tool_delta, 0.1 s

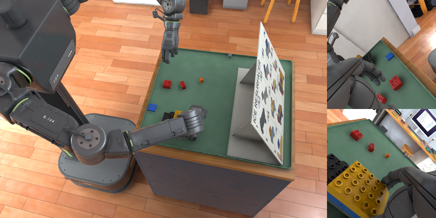R 26 888 480, 1 100 0, 27 0 96, 57, tips 12 5 104, 20 75 105, 5 75 105, -8 36 47, -19 35 43. L -61 837 768, 0 100 -1, 24 0 97, 44, tips 13 -11 104, 20 -67 105, 5 -68 105, -8 -34 55, -18 -33 50. Base. Camera 958, -8 85 52, 100 10 0

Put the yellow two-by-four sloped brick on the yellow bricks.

R500500514500501500485t503542489i499480498m500479496r500500500l500500500 L499500500500500500499t500500500i500501500m500500500r501500500l500500500 B500500500
